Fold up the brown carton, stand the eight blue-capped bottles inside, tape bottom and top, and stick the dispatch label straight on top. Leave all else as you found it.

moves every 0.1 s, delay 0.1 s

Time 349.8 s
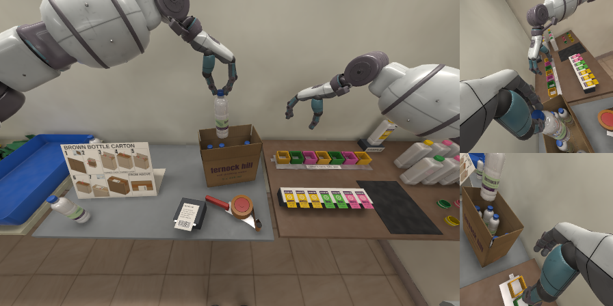C547 R574591387500600500437500577085t521505653i534610655m509611655e656558277 L490557384500600500404500471018t521464653i534426655m509424654e376528315 E500546

L500503499
L499511499
L499522499
L498529499e495513498
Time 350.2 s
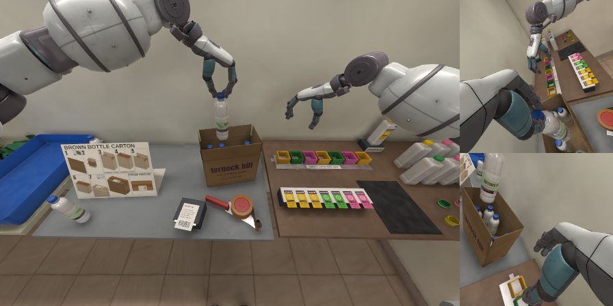C547 R574591387500600500437500577085t521505653i534610655m509611655e656558277 L490561383500600500404500471018t521464653i534426655m509424654e376529315 E500546

L499536498e494515497
L499539497e494517496
L500540495e494518496
L501538495e495517497
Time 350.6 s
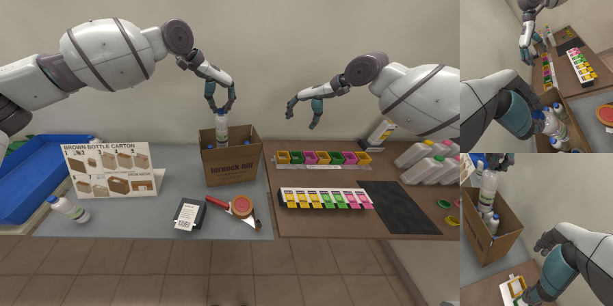C547 R574591387500600500437500577085t521505653i534610655m509611655e656558277 L490577383500600500404500471018t521464653i534426655m509424654e374536313 E500546

L501537496e496517498
L501534497e497516497
L500531498e498514497
L500531498e499513498
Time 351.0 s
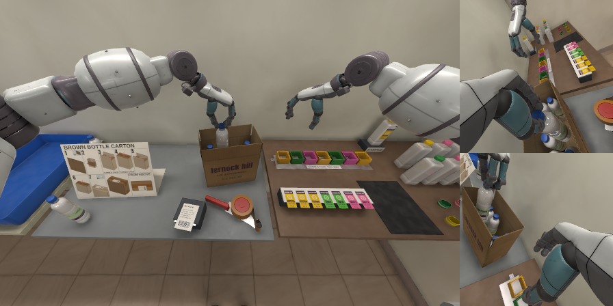C547 R574590387500600500437500577085t521505653i534610655m509611655e656558277 L490594381500600500404500471018t521464653i534426655m509424654e372544312 E500546

L500533499e499515499
L500533500e500516499
L500536500e501516498
L500540499e501517498
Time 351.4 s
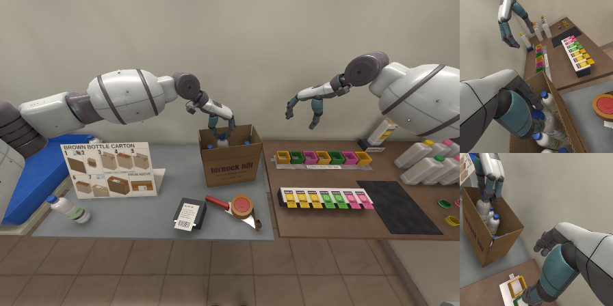C547 R574590387500600500437500577085t521505653i534610655m509611655e656558277 L490609381500600500404500471018t521464653i534426655m509424654e372550312 E500546

L501543499e502519499
L500542500e503520499
L500535500e502517499
L500529500e502513499
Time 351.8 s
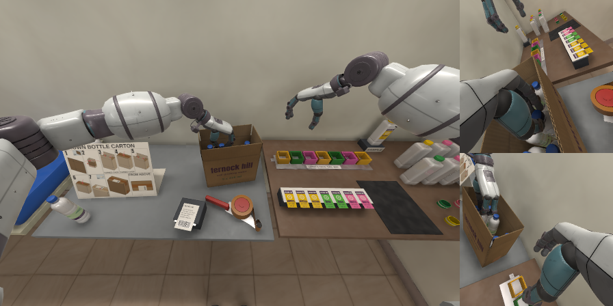C547 R574590387500600500437500577085t521505653i534610655m509611655e656558277 L490628381500600500404500471018t521464653i534426655m509424654e373559311 E500546

L501522499e502510499
L501515500t502478493i498511496m499512495e502506499
L500509499t501493498i499504499m499504498
L500506499t500501500i500499500m500499500
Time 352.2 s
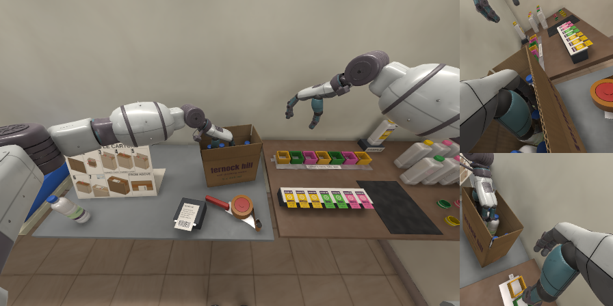C547 R574590388500600500437500577085t521505653i534610655m509611655e656558277 L490637381500600500404500471018t522464653i534426655m509424654e375564311 E500546

L500502499
Li500499500
Lt500501500i500499500m500499500
L499501500t500502500i500497500m500497500
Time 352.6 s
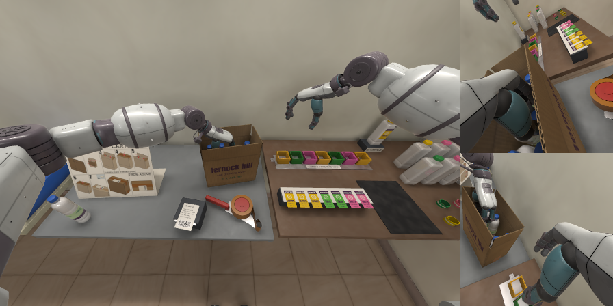C547 R574591388500600500437500577085t521505653i534610655m509611655e656558277 L491638381500600500404500471022t521466653i534424655m509422654e375564312 E500546

Lt500506500i500491500m500492500
Lt500507500i500489500m500489500
Lt500504500i500492500m500493500
Lt501500500i500497500m500498500
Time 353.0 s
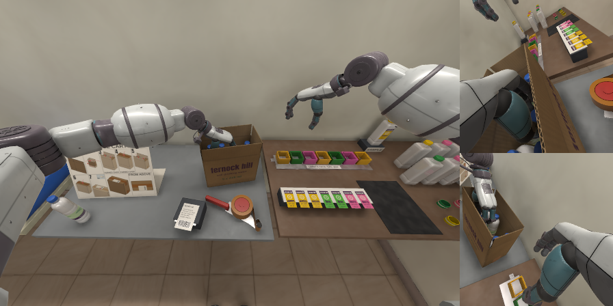C547 R574591387500600500437500577085t521505653i534610655m509611655e656558277 L490638381500600500404500471038t521472653i534415655m509413654e375564311 E500546

Lt500499500m500501500
Lt500499500
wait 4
L499500501
hold
hold
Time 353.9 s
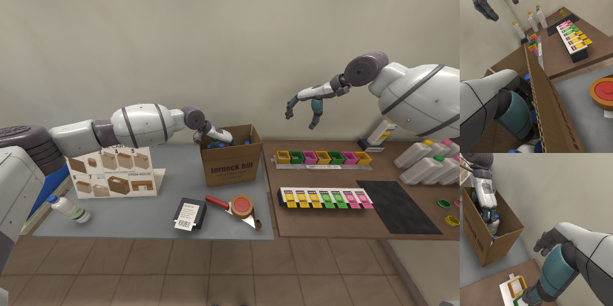C547 R574591388500600500437500577085t521505653i534610655m509611655e656558277 L490638381500600500404500471038t522471653i534413655m509413654e375564311 E500546

hold
L500496500
L500491500
L500483500
L500476500
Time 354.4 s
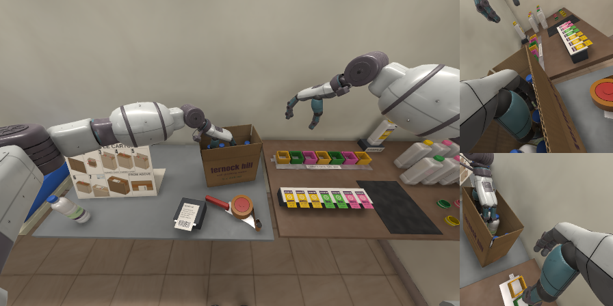C547 R574591387500600500437500577085t521505653i534610655m509611655e656558277 L490636381500600500404500471038t522471653i534413655m509413654e374564311 E500546

L500466500e496483501
L500457501e496479502
L500450501e497477502
L498449501e496477500
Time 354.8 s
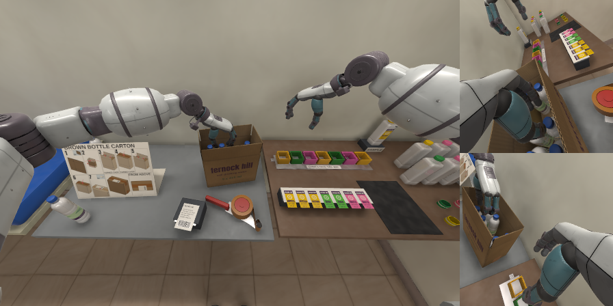C547 R574590387500600500437500577085t521505653i534610655m509611655e656558277 L490620381500600500404500471038t522471653i534413655m509413654e373557311 E500546

L491455499e492479496
L482467495500499500500t500502500i500498500m500498500e486485490
L470483490t500503500i500497500m500497500e477492481
L459493486500498500500e470496473
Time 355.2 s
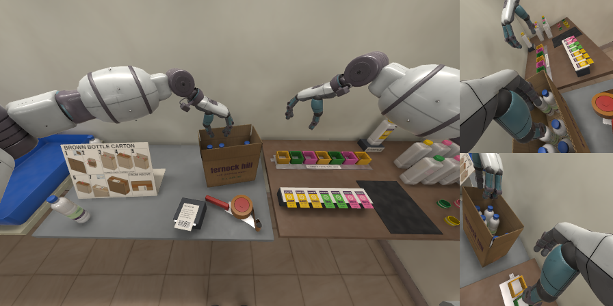C547 R574591387500600500437500577085t521505653i534610655m509611655e656558277 L485603380500600501404500470040t521472653i534412655m509412654e369549310 E500546

L452502483499497499500e466500466
L449507482499497499500e465502462
L448508483500497500500e467502460
L449509482e470501460
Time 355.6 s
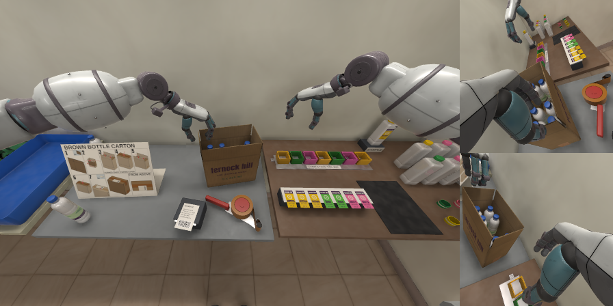C547 R574590387500600500437500577085t521505653i534610655m509611655e656558277 L464604373501600501406501467044t521474653i534410655m509410654e355548295 E500546

L449509482499498501500e472500459
L448509482499497500500e474499458
L449508482499497500500
L448509482499497500500
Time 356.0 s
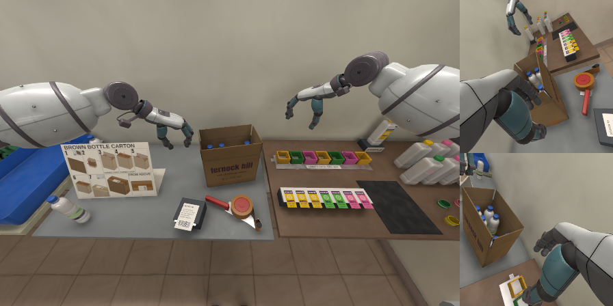C547 R574591387500600500437500577085t521505653i534610655m509611655e656558277 L442607365501600501407501463044t521474653i534410655m509410654e342548277 E500546

L448509482499497500500
L449508482
L449508482500498501500
L449509482500497501500
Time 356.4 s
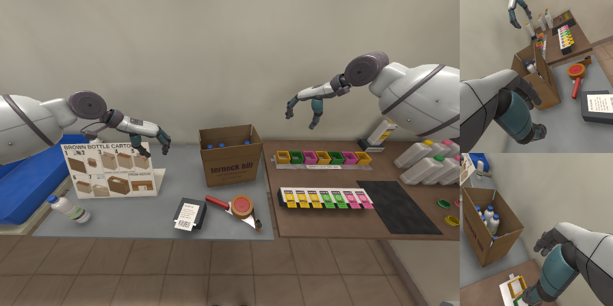C547 R574590387500600500437500577085t521505653i534610655m509611655e656558277 L420611357501600501408501460044t521474653i534410655m509410654e334548258 E500546

L449509482499497500500
L448508482499497500500
L448508483500497501500
L448509483500497501500
